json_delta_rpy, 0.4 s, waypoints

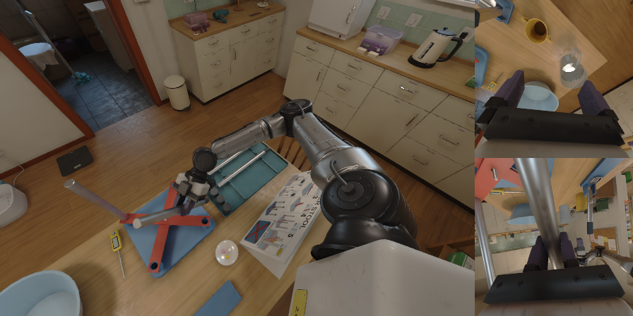R 427 -188 246, 11 82 -57, -99 14 0, 24. L 360 330 310, 0 0 -100, 0 100 0, 94. Base. Camera 188 -67 809, 22 -54 -81, -92 -38 0

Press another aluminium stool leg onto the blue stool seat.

{"right": {"position": {"x": 34.3, "y": 125.5, "z": 28.7}, "rotation": {"roll": 24.6, "pitch": -3.4, "yaw": 7.6}, "grip": 0.15}, "left": {"position": {"x": 0.0, "y": -0.1, "z": 0.1}}, "base": {"forward": 0.0, "left": 0.2, "turn_left": 0.0}}
